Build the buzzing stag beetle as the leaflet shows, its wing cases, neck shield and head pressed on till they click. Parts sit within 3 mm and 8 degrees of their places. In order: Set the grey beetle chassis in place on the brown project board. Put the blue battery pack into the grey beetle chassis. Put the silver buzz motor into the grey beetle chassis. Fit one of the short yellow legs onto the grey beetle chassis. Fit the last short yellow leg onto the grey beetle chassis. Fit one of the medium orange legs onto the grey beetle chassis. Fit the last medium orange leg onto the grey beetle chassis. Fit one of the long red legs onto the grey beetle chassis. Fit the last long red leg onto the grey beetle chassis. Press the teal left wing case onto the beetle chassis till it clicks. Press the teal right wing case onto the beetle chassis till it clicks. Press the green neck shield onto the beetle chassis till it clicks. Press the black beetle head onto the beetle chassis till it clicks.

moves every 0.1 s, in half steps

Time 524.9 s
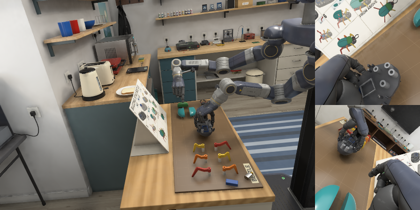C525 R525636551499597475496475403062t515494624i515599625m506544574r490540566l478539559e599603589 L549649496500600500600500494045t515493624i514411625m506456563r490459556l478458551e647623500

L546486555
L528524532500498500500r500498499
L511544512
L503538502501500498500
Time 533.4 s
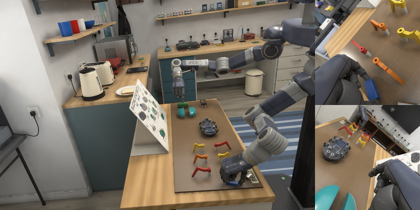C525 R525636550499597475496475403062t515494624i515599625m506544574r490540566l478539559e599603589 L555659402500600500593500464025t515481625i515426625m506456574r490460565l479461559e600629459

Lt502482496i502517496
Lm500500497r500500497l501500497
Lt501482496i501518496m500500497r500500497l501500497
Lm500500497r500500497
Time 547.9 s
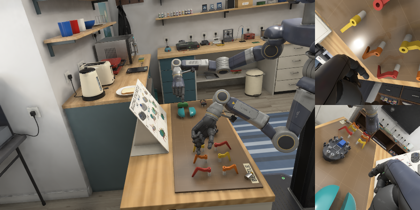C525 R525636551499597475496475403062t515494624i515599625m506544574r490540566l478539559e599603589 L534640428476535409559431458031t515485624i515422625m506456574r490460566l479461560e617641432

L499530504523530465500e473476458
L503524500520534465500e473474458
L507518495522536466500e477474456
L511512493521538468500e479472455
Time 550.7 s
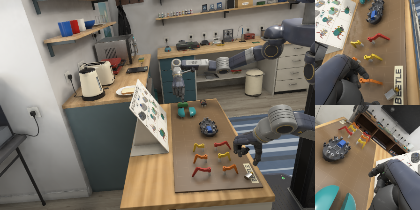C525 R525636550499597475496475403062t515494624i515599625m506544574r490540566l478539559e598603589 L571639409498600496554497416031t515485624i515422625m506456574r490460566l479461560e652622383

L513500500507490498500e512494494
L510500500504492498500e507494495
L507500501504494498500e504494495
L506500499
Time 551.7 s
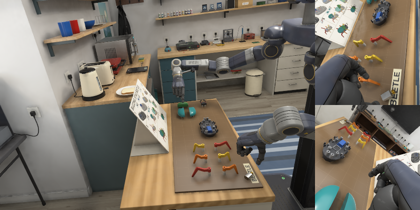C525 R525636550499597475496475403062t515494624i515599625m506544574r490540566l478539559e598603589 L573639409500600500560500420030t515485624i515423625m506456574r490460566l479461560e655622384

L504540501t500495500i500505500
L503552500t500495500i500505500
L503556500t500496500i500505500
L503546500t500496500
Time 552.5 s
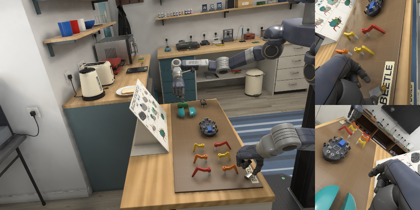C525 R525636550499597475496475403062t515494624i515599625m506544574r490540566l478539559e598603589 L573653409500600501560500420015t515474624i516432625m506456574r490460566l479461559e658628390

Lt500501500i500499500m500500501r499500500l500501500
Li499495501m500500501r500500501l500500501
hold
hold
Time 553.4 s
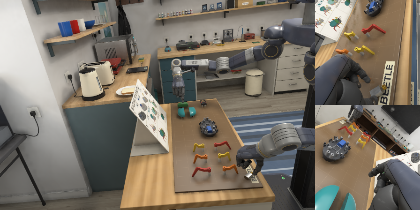C525 R525636550499597475496475403062t515494624i515599625m506544574r490540566l478539559e598603589 L573653409500600500560500420016t515475624i515432625m506456574r490460566l479461560e658628390

L503534500e505502504
L502534501
L502526501
L502516501
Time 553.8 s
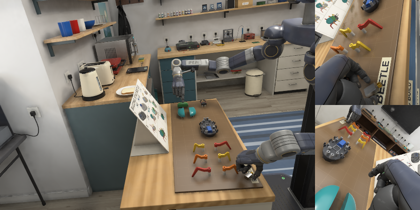C525 R525636550499597475496475403062t515494624i515599625m506544574r490540566l478539559e598603589 L573659409500600501560500420016t515475624i515432625m506456574r490460566l479461560e659630392

L502506501497498500500
hold
L504502501500500500500
L503502500
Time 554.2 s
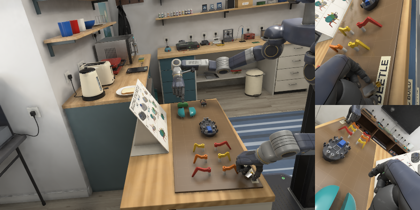C525 R525636550499597475496475403062t515494624i515599625m506544574r490540566l478539559e598603589 L573660409500600499560499420016t515475624i515432625m506456574r490460566l479461560e660630392

hold
Lt500496500i500504500
Lt500495500
Li500505500
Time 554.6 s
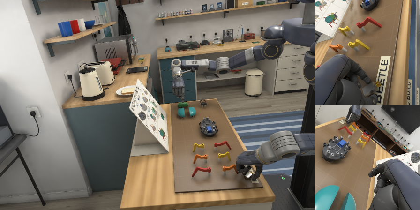C525 R525636550499597475496475403062t515494624i515599625m506544574r490540566l478539559e598603589 L573660408500600500560499420012t515472624i515434625m506456574r490460566l479461560e660630392

Lt500496500i500505500
Lt500497500i501505500
Lt499497500i500503500
Lt500496499i501506498m500500499l500500499
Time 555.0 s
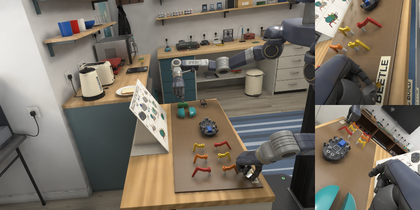C525 R525636550499597475496475403062t515494624i515599625m506544574r490540566l478539559e598603589 L573660409500600500560500420008t515470624i515438626m506456574r490460566l479461560e660630392

Lt501489497i502512496m500500497r500500497l500500497
Lt502484495i503517494l501500497
Li502515494m500500497r500500497
Lt502483494i502516494m500500497r500500497l501499498
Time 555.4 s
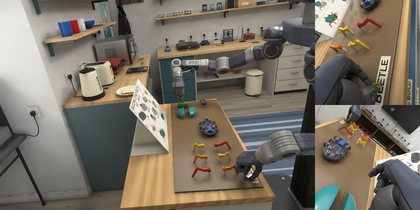C525 R525636550499597475496475403062t515494624i515599625m506544574r490540566l478539559e598603589 L573660408500600500560499420006t515469624i516440625m506456571r490460563l479461557e660630392

Lm500500497l500500498
Lm500500497r500500497l500500498
L502500501t502483495m500500497r500500497l500500498
L502490501
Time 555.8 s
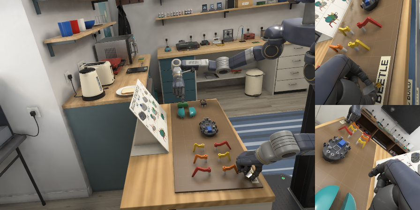C525 R525636550499597475496475403062t515494624i515599625m506544574r490540566l478539559e598603589 L573660409501600500560499420006t515469624i516440625m506456567r490460559l479460554e660630392

L503476502m500500497r500499497l500499498
L501462511500496500500
L497454526500492500500m500500497l500499498
L489460558500486500500m500499498r499499499
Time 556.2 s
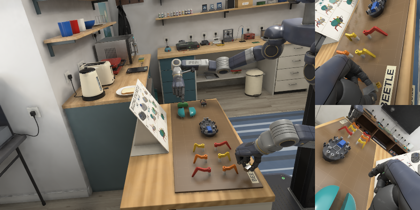C525 R525636550499597475496475403062t515494624i515599625m506544574r490540566l478539559e598603589 L573651413501600500564499423006t515469624i516440625m507456564r491459557l478459552e658629390

L483470586500478500500e474504500
L480478602499472502500e466508504
L479482606499470502500r500498499l500499499e455510508
L479484609502470501500e440508511
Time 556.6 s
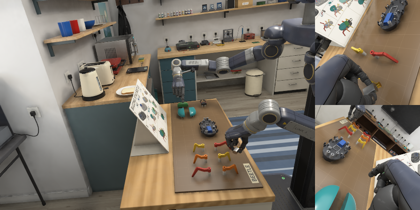C525 R525636550499597475496475403062t515494624i515599625m506544574r490540566l478539559e598603589 L568646435500600499578499438006t515469624i516440625m507455563r490457556l478458551e652631392

L481484607502470501500
L479486606502470501500
L479486606500470500500
L479484606500470500500
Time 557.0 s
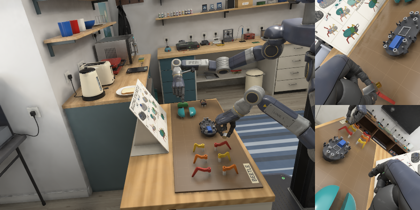C525 R525636550499597475496475403062t515494624i515599625m506544574r490540566l478539559e598603589 L563642459501600499590499456006t515469624i516440625m507455563r490457556l478458550e634632397

L479484606502470501500
L481486607502470501500e377474558
L481486607499470502500e377464571
L479486609499472502500e388462589
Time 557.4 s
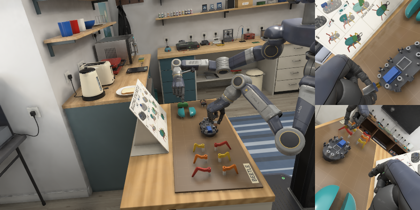C525 R525636550499597475496475403062t515494624i515599625m506544574r490540566l478539559e599603589 L558638482500600498598499478006t515469624i516440625m507455563r490457556l478458550e608628410

L479490609502472501500e407464600
L483510599502474501500e435474594
L488534582502478501500e463488578
L494552549502486501500
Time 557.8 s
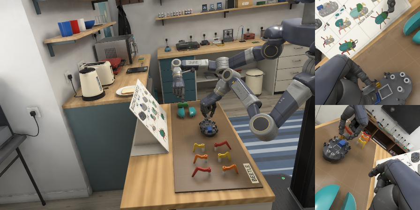C525 R525636551499597475496475403062t515494624i515599625m506544574r490540566l478539559e599603589 L554642502500600499600500496006t515469624i516440625m507455563r490457556l478458550e594623429

L499558517
L502548501
L501532496
L502516497
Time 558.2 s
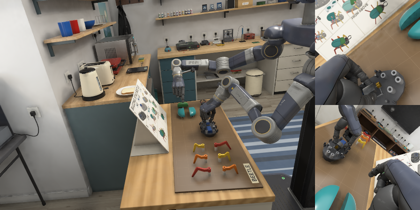C525 R525636550499597475496475403062t515494624i515599625m506544574r490540566l478539559e599603589 L554651503500600499600500497006t515469624i516440625m507455563r490457556l478458550e598627430

hold
hold
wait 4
L501502496
hold
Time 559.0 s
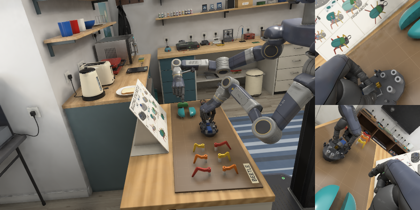C525 R525636551499597475496475403062t515494624i515599625m506544574r490540566l478539559e599603589 L553651503500600499600500497006t515469624i516440625m507455563r490457556l478458550e598627430

hold
hold
L503504500t503482494i502515495
L503506500501500498500
L501508498
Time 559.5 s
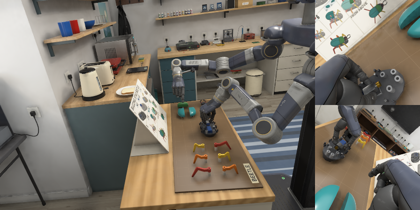C525 R525636551499597475496475403062t515494624i515599625m506544574r490540566l478539559e599603589 L554652503501600500600499497006t516468624i515439625m507455563r490457556l478458550e598628430

L501510498
L501512498
L501510498
L502506497
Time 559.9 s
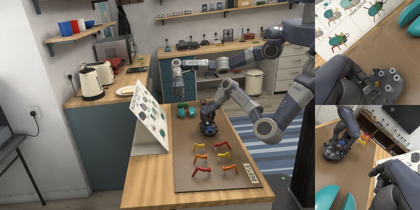C525 R525636551499597475496475403062t515494624i515599625m506544574r490540566l478539559e599603589 L553654503501600500600499497006t516468624i515439625m507455563r490457556l478458550e599628430

hold
hold
hold
Lt500492498i501508498
Lt500501500i500501500
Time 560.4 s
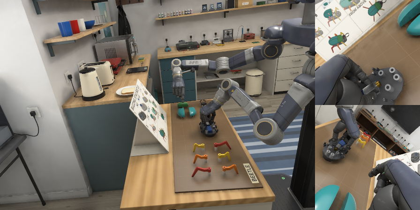C525 R525636551499597475496475403062t515494624i515599625m506544574r490540566l478539559e599603589 L554654503501600500600499497006t516468624i515439626m507455563r490457556l478458550e599629429

Lt500502500i500499500
Lt500502500i500498500
Lt500503500i500496500
hold
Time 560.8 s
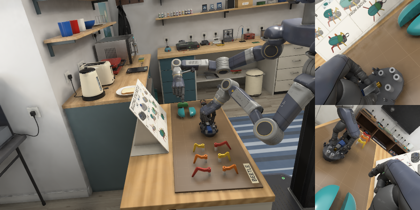C525 R525636551499597475496475403062t515494624i515599625m506544574r490540566l478539559e599603589 L554654503501600500600499497011t516471624i515436626m507455563r490457556l478458550e599629429

Lt500501500m500500502r500501502l500501501
Lt500501500m500500504r500502506l501502505
Lm500501504r500501504l500502504
Lt499501500m500501507r500503504l501501505
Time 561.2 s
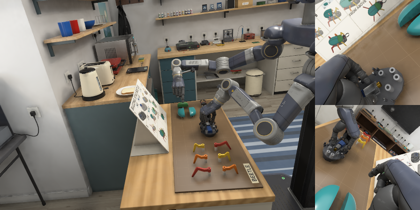C525 R525636551499597475496475403062t515494624i515599625m506544574r490540566l478539559e599603589 L554654503501600500600499497013t516473624i515434626m507456566r490459560l478460554e599629429

Lr500502504l501501504
Lm500500505l501501504
Ll500500502
L501494498m499500502r500500502l500500501
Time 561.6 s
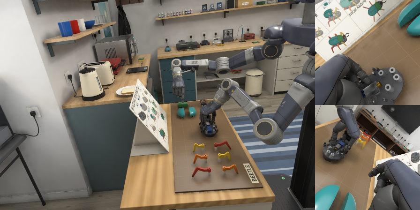C525 R525636551499597475496475403062t515494624i515599625m506544574r490540566l478539559e599603589 L554654503501600500600499497013t515473624i515434626m507456573r490461564l479461559e599629429

L501476498l500500501
L503462500m500500501r500499501e475476506
L503454500r500499501e471470507
L501456498
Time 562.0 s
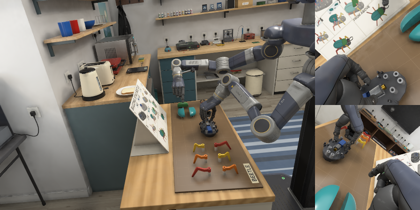C525 R525636551499597475496475403062t515494624i515599625m506544574r490540566l478539559e599603589 L554646503501600500600499497013t515473624i515434626m506456574r490460566l479461560e596625430

L501468498
L501484498
L501494498
hold
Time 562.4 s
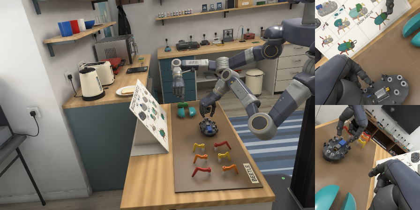C525 R525636551499597475496475403062t515494624i515599625m506544574r490540566l478539559e599603589 L554642503501600500600499497013t515473624i515434626m507456574r490460566l479461560e594623431

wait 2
Lt500501500i500498500m500500501
Lt500509502i500488502m499499512
Lt500523502i501477501m498490532
Lt500532500i504470499m498461546
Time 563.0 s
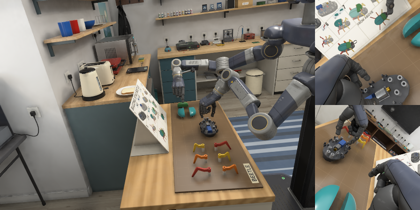C525 R525636551499597475496475403062t515494624i515599625m506544574r490540566l478539559e599603589 L553641503501600500600499497030t515483626i516421628m506456589r490460566l479461560e594623431

Lt500529497i508476498m498442536
Li507484497m502454516
Lm502473502
hold
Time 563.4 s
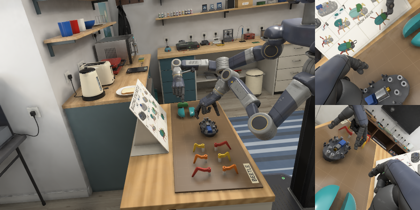C525 R525636551499597475496475403062t515494624i515599625m506544574r490540566l478539559e599603589 L553642503501600500600499497096t515511623i523396625m506399625r490460566l479461560e594623431

hold
L503498480501512498500t500493501i500508500m501511500
L505496458502526497500t500489501i500512500
L507492437505540497500t500485501i500512500m500512500
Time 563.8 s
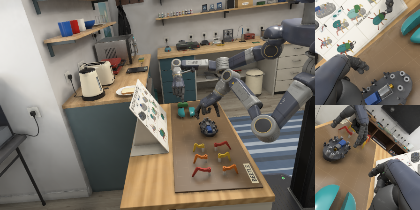C525 R525636551499597475496475403062t515494624i515599625m506544574r490540566l478539559e599603589 L554641499502600500599498487086t515505624i523404625m507404625r490460566l479461560e596624426

L508490422507550495500t500488500i500512500m500512500e544506413
L508488409506558492500t500488500i500513500m500512500e551500408
L509486402506562492500t500487500i500512500m500512500e555496416
L509484402508564493500t500488500i500512500m500512500e549490429
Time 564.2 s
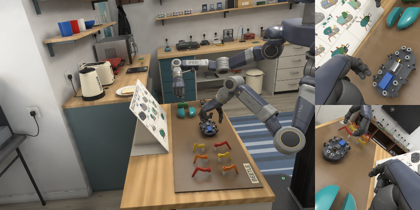C525 R525636550499597475496475403062t515494624i515599625m506544574r490540566l478539559e599603589 L556638480508600503585495448055t515489624i523420625m507418625r490460566l479461560e609626406

L509486402508566493500t500489500i500512500m500512500
L509486399506568492500t500491500i500512500m500512500
L509486399506568492500t500491500i500505500m500511500
L509486402507566491500t500490500i500505500m500506500
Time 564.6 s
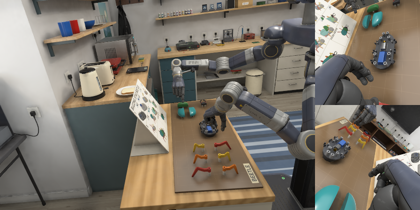C525 R525636550499597475496475403062t515494624i515599625m506544574r490540566l478539559e599603589 L557634458515599503549495413029t515477625i523433625m506433626r490460566l479461560e616622396

L509490405507566491500t500499499m500502499
L511506409508564493500t501494498i500507499m500504498r500500498l500500499e483450471
L511526419507558495500t500499500i500501500m500501500r499500500l501500500e486440463
L507548447504538495500t501492499i500502499m500503499r500500499l500500499e493456474
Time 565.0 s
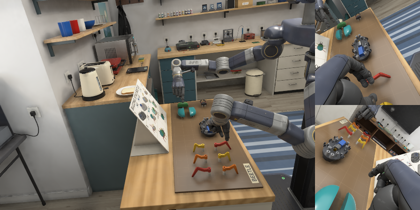C525 R525636550499597475496475403062t515494624i515599625m506544574r490540566l478539559e599603589 L559635438521598501504500400017t515470623i523438625m506438624r490460565l479461559e614613389

L503562477500516497500t501488497i499504498m499505498r500500497l501500497e499490494
L501554496t500501500i500500501m500500501r500500501l500500501e502506504
L502536501t500499500i500501500m500501500r500500501l501500500
L502518501t499507502i501497501m500496501r500500502l500500502
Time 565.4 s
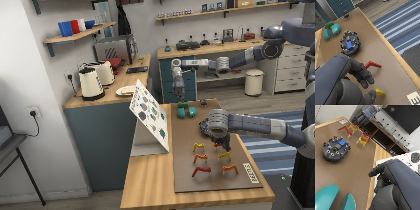C525 R525636550499597475496475403062t515494624i515599625m506544574r490540566l478539559e599603589 L559646435522597499497500400012t516466623i523439625m506440625r490460565l479461559e615613388

L503506500m500497501r500500501
hold
hold
Li500499500
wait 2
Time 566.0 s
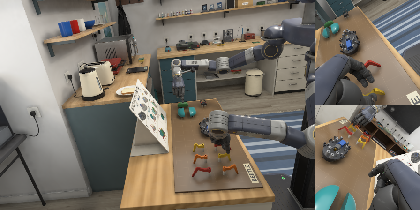C525 R525636550499597475496475403062t515494624i515599625m506544574r490540566l478539559e599603589 L559647435522598499497500400018t515470624i524437625m506437625r490460566l479461560e615614389

hold
L502500501
hold
hold
L502502501
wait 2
L502518501502502501500
L502534501
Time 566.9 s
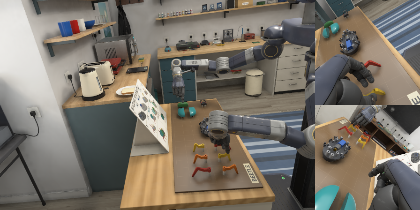C525 R525636550499597475496475403062t515494624i515599625m506544574r490540566l478539559e599603589 L559648436522598499496500400018t515470624i524437625m506437625r490460566l479461560e615614389

L502534501
L502526501
L503516500
hold
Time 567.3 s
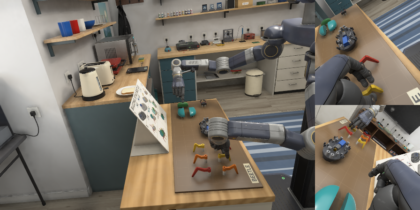C525 R525636550499597475496475403062t515494624i515599625m506544574r490540566l478539559e599603589 L559653436522598499496500400019t515470624i524437625m506437625r490460566l479461560e616617390

hold
hold
Lt500496500i500504500m500505500
hold
Lt500496500i500504500m500506499
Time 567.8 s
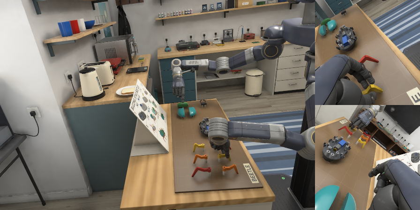C525 R525636550499597475496475403062t515494624i515599625m506544574r490540566l478539559e599603589 L559654436522598499496500400011t515467624i524440625m506441625r490460566l479461560e616617390

Lt500497500i500505500m500506500
Lt500497500m500505500
Lt500497500i500505500m500505500
Lt500501500i500505500m500500499
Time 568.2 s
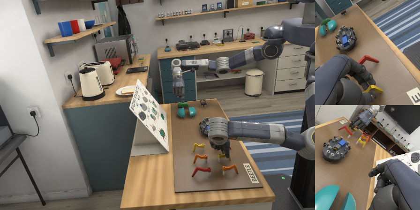C525 R525636550499597475496475403062t515494624i515599625m506544574r490540566l478539559e599603589 L559653436522598499496500400005t515465624i524445626m506445626r490460566l479461560e616617390

Li500505500
Lt502481493i498508496m499510495r500500499l500500499
Lt505461481i496515492m498519490r500500497l501500497
Lt508451468i494521487m498524485
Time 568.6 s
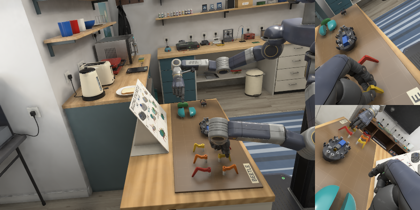C525 R525636550499597475496475403062t515494624i515599625m506544574r490540566l478539559e599603589 L559654436522598499496500400001t515463624i526448625m507447625r490460564l479461558e616617390

Lm497524484r500500497l501499497
Li492522488m497525484r500500497l501500497
Lt508455470i494524487r500500497l500500498
Lr500500497l500500498
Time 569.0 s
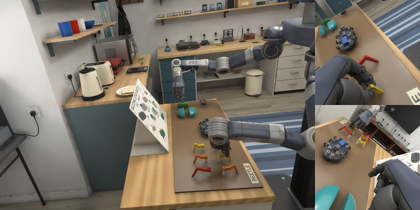C525 R525636550499597475496475403062t515494624i515599625m506544574r490540566l478539559e599603589 L559653436522598499496500400000t515461623i524446625m506446625r490460560l479461555e616617390

hold
Li494525486m497526483r500499497l500499498
L501494498
L501478498
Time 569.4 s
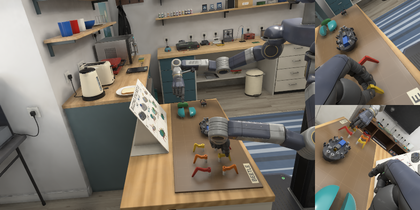C525 R525636550499597475496475403062t515494624i515599625m506544574r490540566l478539559e599603589 L559652436522598499496500400000t515461623i524447625m507446625r490459558l479460553e616616390

L503460502r500499499l500499499
L503446505e484472488
L503446525500494500500e483476492
L508454557503486500500t507455470r499499499l500499499e488492503
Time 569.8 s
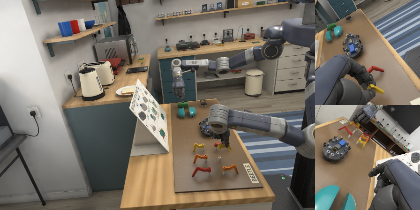C525 R525636550499597475496475403062t515494624i515599625m506544574r490540566l478539559e599603589 L559641440522598500500500400000t516462623i524447625m507447625r490459557l478459552e614613388

L511468586503480500500e490506512
L512482597503476502500e491514518
L512490600503476502500e489516520
L514494601504476501500e485514522
